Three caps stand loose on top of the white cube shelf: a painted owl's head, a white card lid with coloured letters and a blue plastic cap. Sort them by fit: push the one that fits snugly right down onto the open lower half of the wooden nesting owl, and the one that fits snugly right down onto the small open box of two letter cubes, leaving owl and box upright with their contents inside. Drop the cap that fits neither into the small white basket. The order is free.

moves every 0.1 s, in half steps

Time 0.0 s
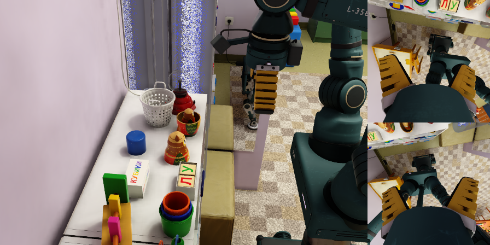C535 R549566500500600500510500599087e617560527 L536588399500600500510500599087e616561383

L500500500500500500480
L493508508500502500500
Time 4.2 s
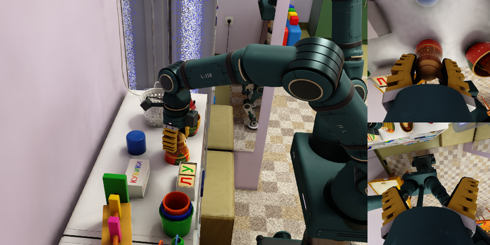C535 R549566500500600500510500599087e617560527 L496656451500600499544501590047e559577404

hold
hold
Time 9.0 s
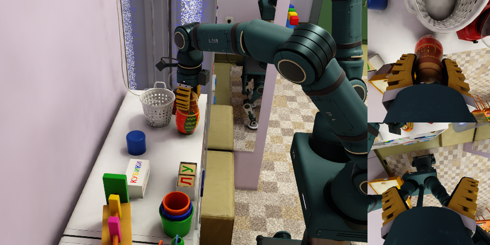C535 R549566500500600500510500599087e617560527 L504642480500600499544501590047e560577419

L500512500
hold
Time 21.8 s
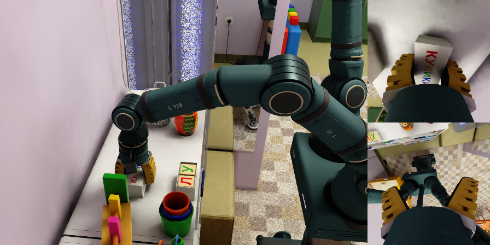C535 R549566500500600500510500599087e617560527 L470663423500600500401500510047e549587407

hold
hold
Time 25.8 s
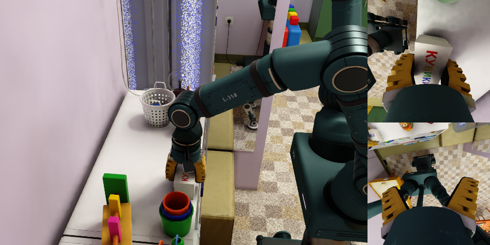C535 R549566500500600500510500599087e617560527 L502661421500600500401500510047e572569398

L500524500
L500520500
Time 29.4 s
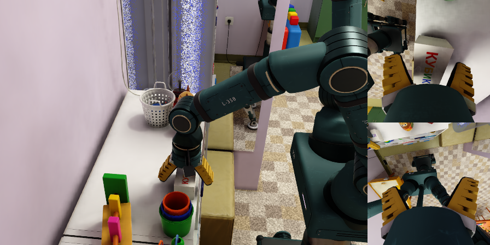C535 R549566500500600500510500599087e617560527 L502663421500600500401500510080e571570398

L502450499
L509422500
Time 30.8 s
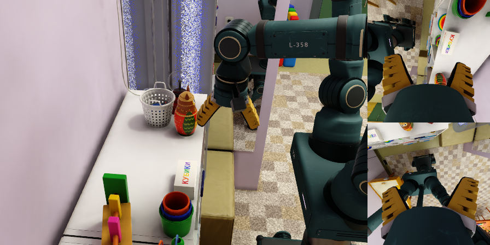C535 R549566500500600500510500599087e617560527 L525619419499600500401499510080e603561386

hold
hold
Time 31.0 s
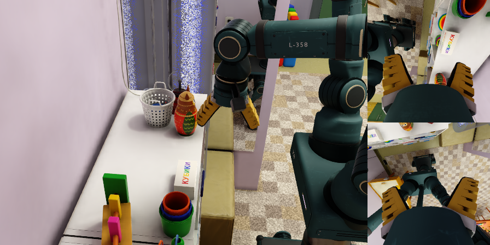C535 R549566500500600500510500599087e617560527 L525618419499600500401499510080e603561386

hold
hold
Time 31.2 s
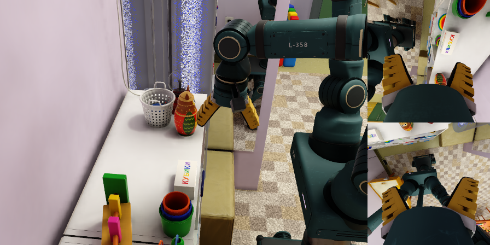C535 R549566500500600500510500599087e617560527 L525619419500600500401500510080e603561386

hold
hold
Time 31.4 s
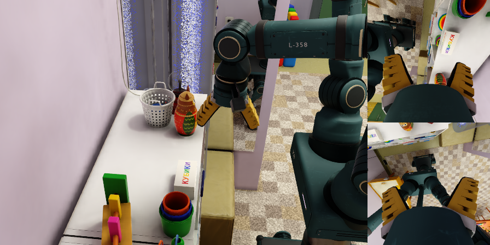C535 R549566500500600500510500599087e617560527 L525619419500600500401500510080e603561386

hold
hold
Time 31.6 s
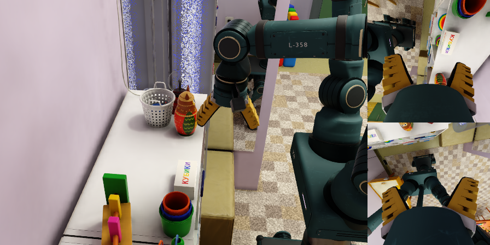C535 R549566500500600500510500599087e617560527 L525619419500600500401500510080e603561386

hold
hold
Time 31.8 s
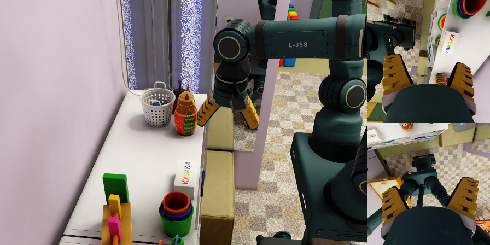C535 R549566500500600500510500599087e617560527 L525619419500600500401500510080e603561386

hold
hold
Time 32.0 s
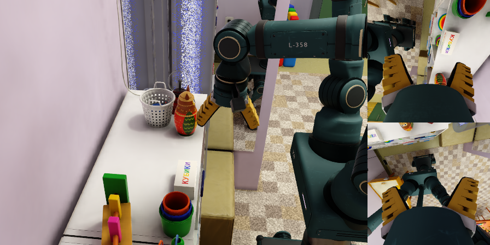C535 R549566500500600500510500599087e617560527 L525619419500600500401500510080e603561386

done
